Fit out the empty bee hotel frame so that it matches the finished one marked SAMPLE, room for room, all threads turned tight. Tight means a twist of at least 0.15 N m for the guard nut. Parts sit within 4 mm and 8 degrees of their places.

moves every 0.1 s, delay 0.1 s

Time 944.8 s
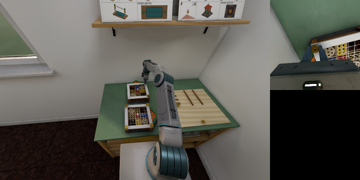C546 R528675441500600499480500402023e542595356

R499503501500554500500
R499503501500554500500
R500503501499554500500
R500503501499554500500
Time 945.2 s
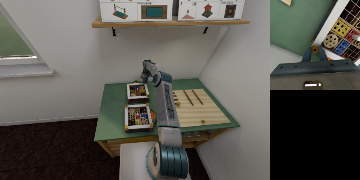C546 R528675440500600499416500445023e539594356

R500503501500554500500e497500501
R500503501500554500500
R500503501500554500500
R500503501500554500500
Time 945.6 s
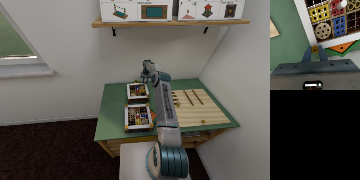C546 R528674440500600499405500531023e537593356

R500503501500554500500
R500503501499553500500
R500503501499553500500
R500503501500554499500
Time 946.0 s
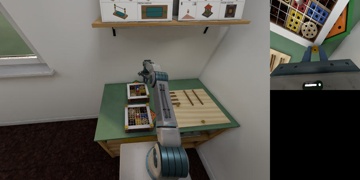C546 R528674440500600499454501589023e534592356

R500503501500554499500
R501503501500554500500
R501503500500554500500
R501503500499554500500
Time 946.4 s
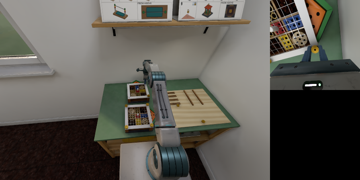C546 R528674441500600500522500598023e531592356

R500503500499554500500
R500503500499554500500
R500503500499554500500e496502500
R500503500499550499500
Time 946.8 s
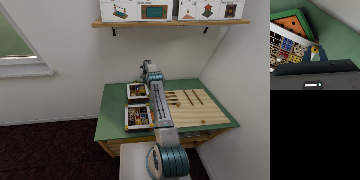C546 R528674441500600500590500544023e528592356

R500503499499532500500
hold
hold
hold
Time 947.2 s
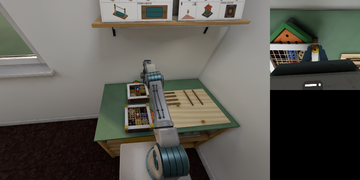C546 R528675441500600499598500518023e527592356

R500503499500501500512
hold
hold
hold
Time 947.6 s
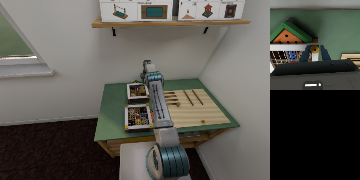C546 R528675440500600499599500517035e527592356

R500500500500488500500
R500500500500467500500
R500500500500453500500
R501499500500448500500
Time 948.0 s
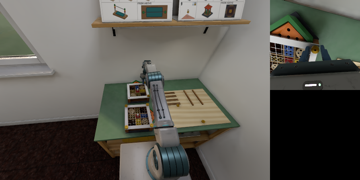C546 R528675440500600499584500555035e528592356

R500499500500447500500
R500500500500447500500
R500500500500447500500
R500500500500447500500
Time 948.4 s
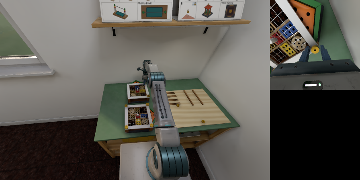C546 R528675440501600499520501598035e531593356

R500500500500447501500
R501500500500448501500
R501500500501448500500
R500500500501447500500
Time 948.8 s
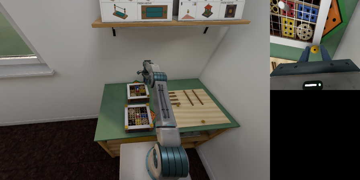C546 R528675440500600499453501589035e533593356

R500500500500447500500e510503500
R500500500500447500500
R500500500500448500500
R500499499500448500500
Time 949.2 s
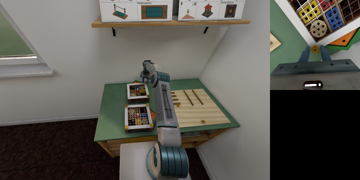C546 R528675440500600499402500520035e537593356

R500500500500447500500
R500500500500447500500
R500500500500447500500
R500500500500447500500
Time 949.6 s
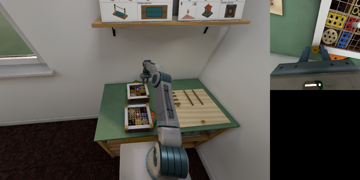C546 R528675440500600499412500453035e539594356

R501500500500448500500
R500500500501448500500
R500500499501447500500
R500499500500447500500
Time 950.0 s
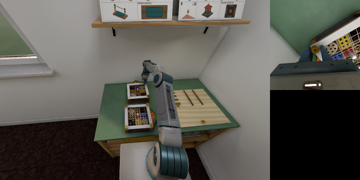C546 R528675440500600499470500404035e541595356

R500499500500459500500
R500500500500480500500
hold
hold
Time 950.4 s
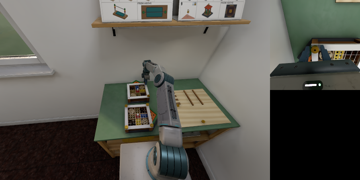C546 R528675440501600499518499402035e542596356

hold
R500500500500500500478
hold
hold
hold
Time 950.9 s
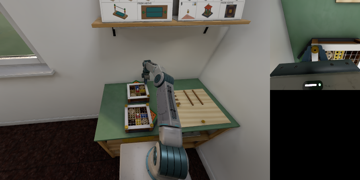C546 R528675440501600499518499402023e542596356

R500500500500512500500
R500500500500533500500e500500500
R500500500500547500500
R500500500500552500500
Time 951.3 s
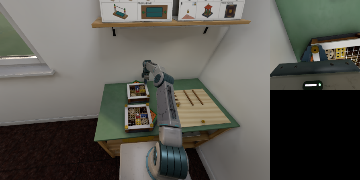C546 R528675440501600499486499401023e542595356

R500500500500553500500
R500500501500553500500
R500500501500553500500
R500500501500553500500
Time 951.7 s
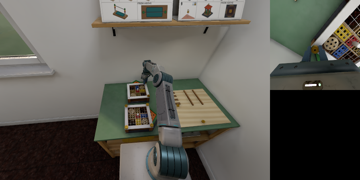C546 R528675440500600499420500440023e539594356

R500500501500553500500
R500500501500553500500
R500500501500553500500
R500500501500552500500
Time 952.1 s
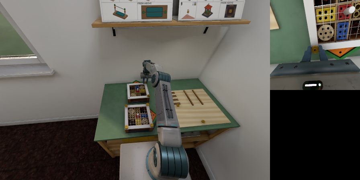C546 R528675440501600499401501514023e536593356

R500500501500552500500
R500500501500553500500
R501500501500553500500
R501500501500553500500e497501501
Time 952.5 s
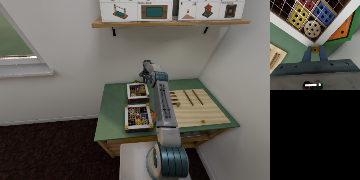C546 R528675440500600499440501580023e533592356

R501500500499553500500
R501501500499553500500
R501501500500553500500
R501501500500553500500
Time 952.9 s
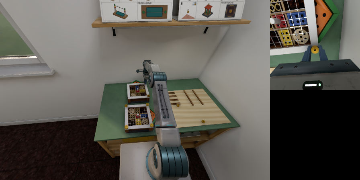C546 R528675440500600499514501599023e531592356

R501501500499552500500
R501501500499552499500
R500501500499553499500
R500501499499553500500
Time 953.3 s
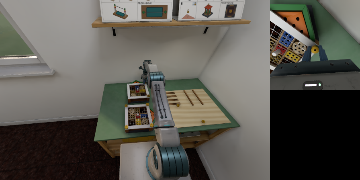C546 R528675441500600499573500568023e529592356

R500501499500541500500
R500501499500520500500
hold
hold
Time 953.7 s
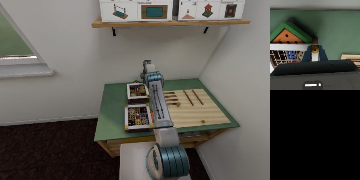C546 R528675440500600500599500517023e527592356

R500501499499500500512
hold
hold
R500499500
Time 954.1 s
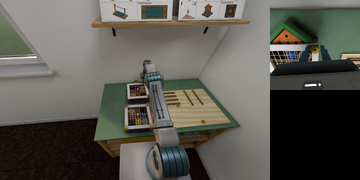C546 R528676440500600499599500517035e527593356

R500499500500496500500
R500500500501478500500
R500500500501458500500
R501499500500449500500
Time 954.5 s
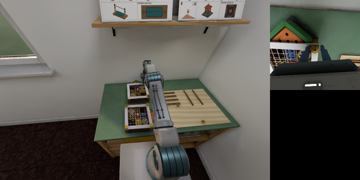C546 R528675440500600499593500538035e527592356

R501499500500447500500
R500500500500447500500
R500500500500447500500
R500500500500448500500
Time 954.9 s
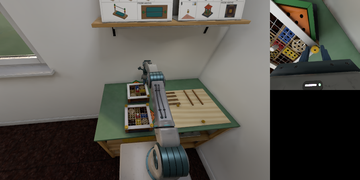C546 R528675440501600499538501592035e530593356

R500500500500448501500e511500499
R500500500501447501500
R501500500501447500500
R500499500500447500500
